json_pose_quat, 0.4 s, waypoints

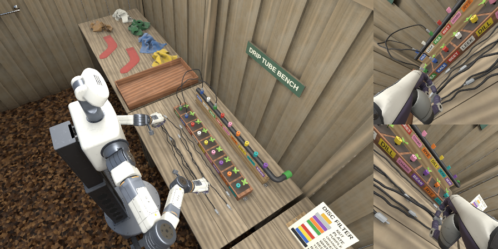R 409 -379 909, 16 -22 -96, 99 1 16, 0, tips 18 35 106, 18 56 108, 6 44 63, -10 42 56, -22 41 51. L 389 154 913, 15 21 -97, -98 -7 -17, 1, tips 19 -35 107, 19 -57 108, 6 -44 63, -10 -42 57, -22 -41 52. Base. Camera 94 -792 2204, 28 53 -80, 88 -47 -1
{"right": {"position": [0.409, -0.379, 0.909], "rotation": [0.135, 0.704, 0.697, -0.020], "gripper": 0.000, "thumb": [0.018, 0.035, 0.106], "index": [0.018, 0.056, 0.108], "middle": [0.006, 0.044, 0.063], "ring": [-0.010, 0.042, 0.056], "little": [-0.022, 0.041, 0.051]}, "left": {"position": [0.389, 0.154, 0.913], "rotation": [0.127, -0.732, 0.669, 0.016], "gripper": 0.001, "thumb": [0.019, -0.035, 0.107], "index": [0.019, -0.057, 0.108], "middle": [0.006, -0.044, 0.063], "ring": [-0.010, -0.042, 0.057], "little": [-0.022, -0.041, 0.052]}, "base": [0.000, 0.000, 0.000]}

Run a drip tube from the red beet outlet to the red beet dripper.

{"right": {"position": [0.453, -0.314, 0.955], "rotation": [0.048, 0.739, 0.650, 0.173], "thumb": [0.019, 0.046, 0.100], "index": [0.022, 0.044, 0.099], "middle": [0.006, 0.045, 0.062], "ring": [-0.011, 0.044, 0.055], "little": [-0.022, 0.042, 0.051]}, "left": {"position": [0.440, 0.160, 0.959], "rotation": [0.046, -0.759, 0.625, -0.178], "gripper": 0.000, "thumb": [0.022, -0.061, 0.087], "index": [0.025, -0.031, 0.087], "middle": [0.006, -0.045, 0.063], "little": [-0.022, -0.041, 0.051]}}
